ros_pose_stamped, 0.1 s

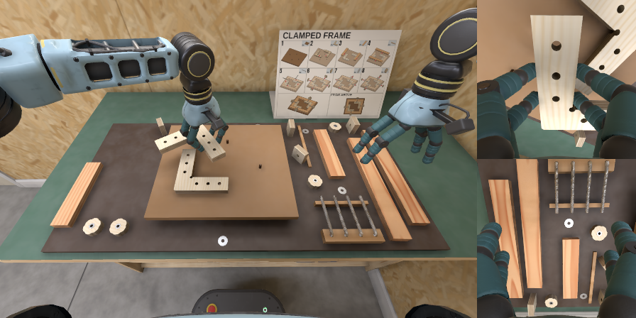R 404 -338 195, -21 0 -98, 0 100 0, 112, tips 19 -66 131, 19 66 131, -19 66 131, -19 -66 131. L 502 87 135, 0 1 -100, -55 83 1, 33, tips 19 24 130, 19 -25 131, -19 -25 131, -19 25 131. Base. Head 0 52. Camera 129 -1 528, 61 0 -79, 0 -100 0
right_pose: {position: {x: 0.4042, y: -0.3376, z: 0.1950}, orientation: {x: 0.000, y: -0.994, z: 0.000, w: 0.106}}
right_gripper: {position: 0.1117}
right_thumb: {thumb_x: 0.0186, thumb_y: -0.0660, thumb_z: 0.1311}
right_index: {index_x: 0.0186, index_y: 0.0659, index_z: 0.1311}
right_middle: {middle_x: -0.0186, middle_y: 0.0659, middle_z: 0.1311}
right_ring: {ring_x: -0.0186, ring_y: -0.0659, ring_z: 0.1311}
left_pose: {position: {x: 0.5021, y: 0.0871, z: 0.1347}, orientation: {x: 0.289, y: -0.957, z: -0.005, w: 0.001}}
left_gripper: {position: 0.0333}
left_thumb: {thumb_x: 0.0186, thumb_y: 0.0244, thumb_z: 0.1301}
left_index: {index_x: 0.0186, index_y: -0.0252, index_z: 0.1306}
left_middle: {middle_x: -0.0186, middle_y: -0.0252, middle_z: 0.1307}
left_ring: {ring_x: -0.0186, ring_y: 0.0245, ring_z: 0.1305}
base: {forward: 0.0000, left: 0.0000, turn_left: 0.000}
head: {pan: -0.001, tilt: 0.907}

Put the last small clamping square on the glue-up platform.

right_pose: {position: {x: 0.4041, y: -0.3380, z: 0.1949}, orientation: {x: 0.000, y: -0.994, z: 0.000, w: 0.106}}
right_thumb: {thumb_x: 0.0186, thumb_y: -0.0658, thumb_z: 0.1312}
right_index: {index_x: 0.0186, index_y: 0.0657, index_z: 0.1312}
right_middle: {middle_x: -0.0186, middle_y: 0.0657, middle_z: 0.1312}
right_ring: {ring_x: -0.0186, ring_y: -0.0657, ring_z: 0.1312}
left_pose: {position: {x: 0.5032, y: 0.0109, z: 0.1341}, orientation: {x: 0.144, y: -0.990, z: -0.001, w: 0.002}}
left_gripper: {position: 0.0185}
left_thumb: {thumb_x: 0.0186, thumb_y: 0.0033, thumb_z: 0.1221}
left_index: {index_x: 0.0186, index_y: 0.0079, index_z: 0.1156}
left_middle: {middle_x: -0.0186, middle_y: 0.0069, middle_z: 0.1167}
left_ring: {ring_x: -0.0186, ring_y: -0.0065, ring_z: 0.1165}
head: {pan: 0.001, tilt: 0.908}
